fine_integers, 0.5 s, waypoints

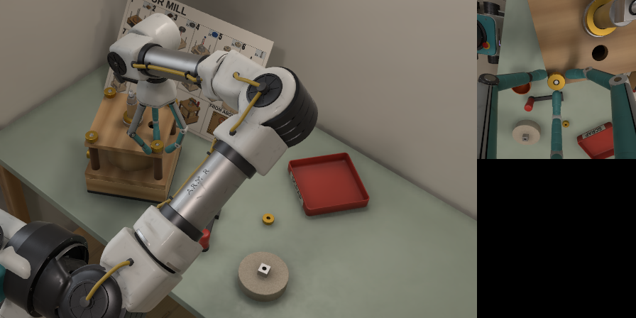R 519 23 183, 0 0 -100, 94 -35 0, 34, tips 0 -24 199, 20 11 199, -20 12 199. Camera -316 -581 1272, 61 29 -74, 50 -86 7
51937,2298,18312,-25779,-17949,64,3372,0,-2363,19887,1991,1125,19907,-2001,1190,19925

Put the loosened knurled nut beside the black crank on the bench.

51859,2282,18398,-23818,-20459,92,2320,0,-1871,19885,1817,973,19916,-1396,853,19923
